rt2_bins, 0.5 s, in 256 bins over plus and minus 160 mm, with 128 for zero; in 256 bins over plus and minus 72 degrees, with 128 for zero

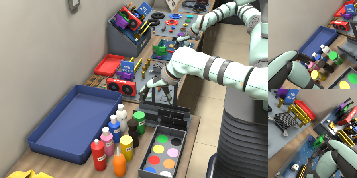R 480 -280 60, 1 0 -100, 100 -5 1, 8, tips 15 24 91, 15 52 92, 5 38 54. L 424 407 234, -6 0 -100, -100 0 6, 81, tips 13 10 103, 18 -89 104, 3 -90 105. Base. Camera 216 1151 841, 30 -76 -58, -94 -34 -4

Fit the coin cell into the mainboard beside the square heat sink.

0 116 81 104 128 128 120 255 128 128 128 128 128 128 128 128 128 128 128 128 128 128 128 0 128 128 128 128 128 128 128 128 128 128 128 128
